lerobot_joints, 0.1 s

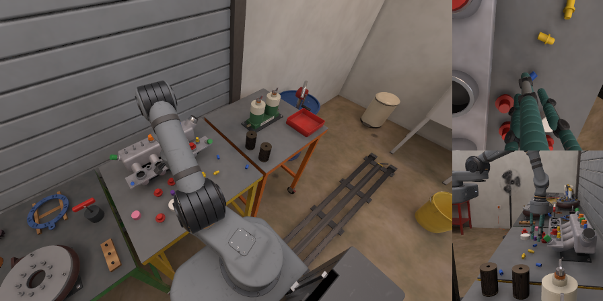R joints -15 25 55 108 -19 24 33, 549 -42 888, -5 -7 -100, -59 -80 9, 38. Torso joints 879. Base. Camera 2 121 1710, 52 -40 -76, -61 -79 0
{"j1.pos": -14.7, "j2.pos": 24.6, "j3.pos": 54.5, "j4.pos": 107.9, "j5.pos": -19.0, "j6.pos": 23.6, "j7.pos": 32.7, "grip.pos": 29, "t1.pos": 878.9, "forward.pos": 0.0, "left.pos": 0.0, "turn_left.pos": 0.0}

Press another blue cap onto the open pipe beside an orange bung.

{"j1.pos": -14.8, "j2.pos": 24.7, "j3.pos": 54.8, "j4.pos": 108.0, "j5.pos": -19.0, "j6.pos": 23.0, "j7.pos": 32.8, "grip.pos": 29, "t1.pos": 878.9, "forward.pos": 0.0, "left.pos": 0.0, "turn_left.pos": 0.0}
